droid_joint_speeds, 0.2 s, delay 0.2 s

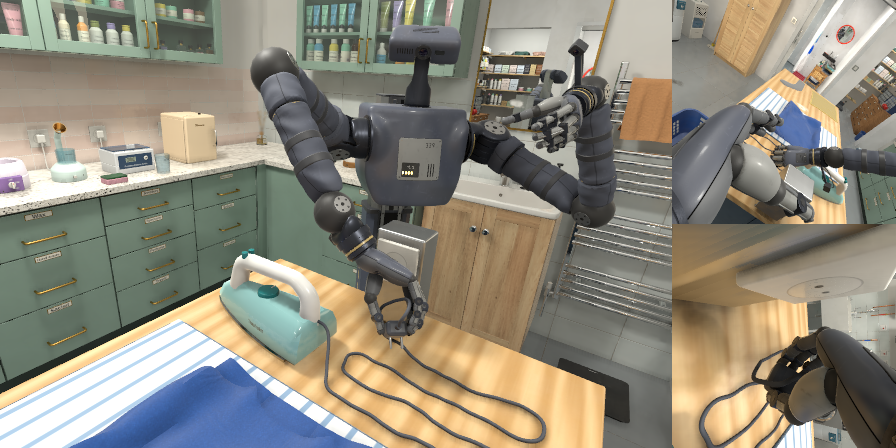R joints -52 147 18 100 43 14 20, 598 -209 73, 53 -5 -84, 6 100 -2, 29, tips 18 29 123, 22 73 125, 5 72 125, -13 70 121, -27 69 109. L joints 61 32 -15 124 -102 82 -91, 452 56 403, -12 -92 -37, -99 11 3, 96, tips 15 12 123, 21 -106 124, 4 -106 125, -13 -107 122, -28 -104 102. Torso joints 672. Camera 1126 -423 468, -92 18 -36, 17 98 6

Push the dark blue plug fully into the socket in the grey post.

[0.16, 0.02, 0.09, -0.25, -1.04, 0.47, 1.82, 0.85, -0.006, 0.000, 0.005, 0.000, 0.000, 0.000, 0.000, 0.000, 0.000, 0.000, 0.000, 0.000, 0.000, 0.000, 0.000, 0.01, 0.00, 0.00, -0.01, 0.00, 0.00, 0.00, 0.00, 0.000, 0.000, 0.000, 0.000, 0.000, 0.000, 0.000, 0.000, 0.000, 0.000, 0.000, 0.000, 0.000, 0.000, 0.000, -0.003]
